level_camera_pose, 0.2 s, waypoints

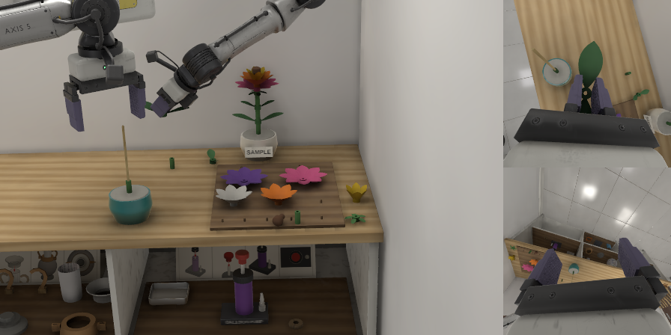R -247 434 1264, 0 100 0, -86 0 -52, 94. L -247 656 1955, -65 71 28, 39 0 92, 18. Base. Camera 927, -1 39 92, 100 3 0
R438609566500600500414500448094 L438664739435571528539500592018 B500500500

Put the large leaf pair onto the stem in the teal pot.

L429662732431571517523500597000
